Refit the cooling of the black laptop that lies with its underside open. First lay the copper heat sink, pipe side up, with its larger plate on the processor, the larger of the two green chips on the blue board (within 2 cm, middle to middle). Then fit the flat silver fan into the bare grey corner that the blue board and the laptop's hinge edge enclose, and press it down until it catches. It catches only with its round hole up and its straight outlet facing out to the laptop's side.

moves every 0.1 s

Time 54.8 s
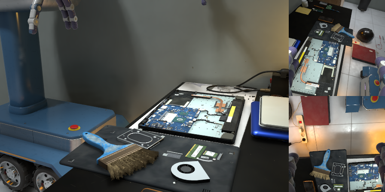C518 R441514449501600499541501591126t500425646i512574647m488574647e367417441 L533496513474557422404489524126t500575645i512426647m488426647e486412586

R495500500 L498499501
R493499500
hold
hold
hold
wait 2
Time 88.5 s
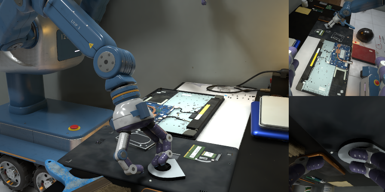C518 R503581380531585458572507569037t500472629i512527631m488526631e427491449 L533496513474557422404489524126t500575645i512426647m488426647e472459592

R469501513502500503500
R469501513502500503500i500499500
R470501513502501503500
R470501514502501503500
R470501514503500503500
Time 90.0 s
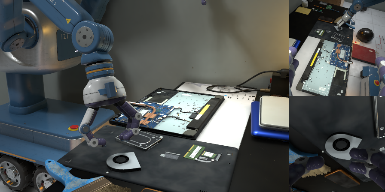C518 R485573395518595473587497549037t500472629i512527631m488526631e412476449 L533496513474557422404489524126t500575645i512426647m488426647e472458592

R513494514513520499500
R509495511510515500500
R505496508506510500500
R501498504503505500500
hold
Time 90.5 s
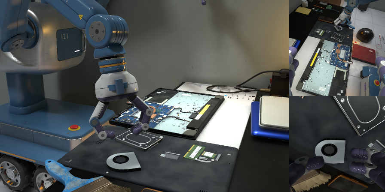C518 R490572399514598483595492530037t500472629i512527631m488526631e419478452 L533496512474557422404489524126t500575645i512426647m488426647e472458592

R498499500
hold
R498500500t500501500i500499500
R500504498502501503500t500504499i500496499m500497499
R502509496505502507500t500504500i500496500m500497500
R504516494509503511500t500506498i500495498m500495498
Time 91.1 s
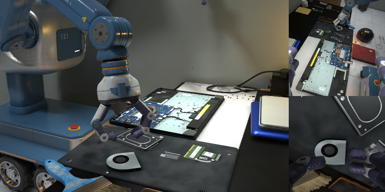C518 R490574398509599486596496529032t500475629i512524630m488525630e423482451 L533496513474557422404489524126t500575645i512426647m488426647e472458592

R504521493510504512500t500501500i500499500m500498500
R503521496509503510500t500503499i500496499m500496499
R501517499506502507500t500497501i500501501m500501501
R499513501503501504500t500498501m500501501
R497509502t500498501
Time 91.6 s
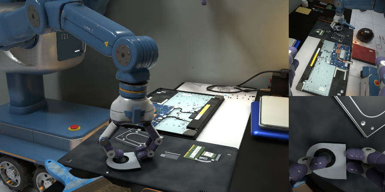C518 R493584396493600499597507525029t500476629i512522630m488522630e436506450 L533496512474557422404489524126t500575645i512426647m488426647e472458592

R496505503
hold
hold
Rt500500502
hold
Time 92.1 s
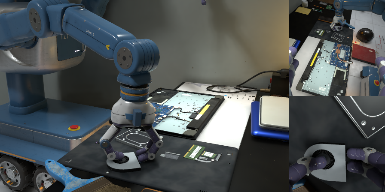C518 R493584396492600499597508525029t500476628i512523630m488523630e437507450 L533496513474557422404489524126t500575645i512426647m488426647e472458592

R495501503t500505501i500495500m500495500
R495500503t500504501
Ri500495500m500495500
R495499503t500502501i500501500m500501500
Rt500502501i500501500
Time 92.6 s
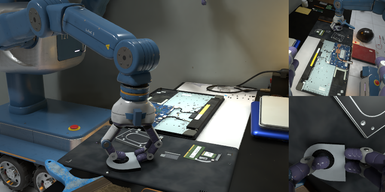C518 R493584396492600499597508525021t500480629i512519631m488519631e437507450 L533496513474557422404489524126t500575645i512426647m488426647e472459592

Rt500503501
Rt500503501
Rt500503501
hold
Rt500502501
hold
Rt500502500
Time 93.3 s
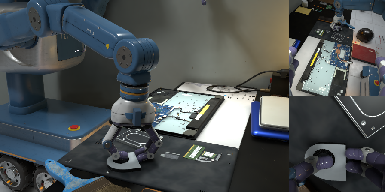C518 R493584396492600499597508525017t500486629i512520631m488521631e437507450 L533496513474557422404489524126t500575645i512426647m488426647e472458592

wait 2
Rt500501501
Rt500501501
Rt500501501
Rt500501501
Rt500501501
Rt500496501
Rt500499499i500497499m500497499
hold
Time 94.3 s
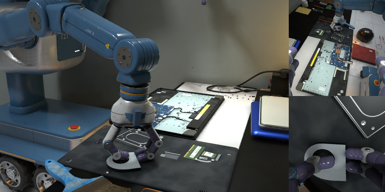C518 R493584396492600499597508525015t500488628i512520631m488520630e437507450 L533496512474557422404489524126t500575645i512426647m488426647e472458592

hold
hold
hold
hold
hold
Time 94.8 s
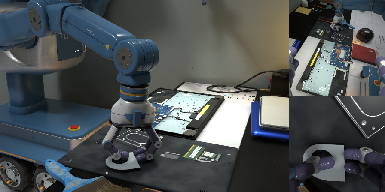C518 R493584396492600499597508525013t500488628i512518630m488518630e437507450 L533496512474557422404489524126t500575645i512426647m488426647e472458592

hold
Ri500499500m500499500
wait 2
Rt500501500
hold
Ri500498499m500498499
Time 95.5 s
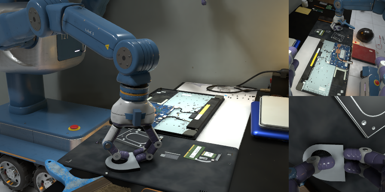C518 R493584396492600499597508525012t500489628i512517630m488518630e437507450 L533496512474557422404489524126t500575645i512426647m488426647e472458592

hold
R496497503i500499500m500499500
R496495503
R495493504t500501500
R495491504i500499500m500499500
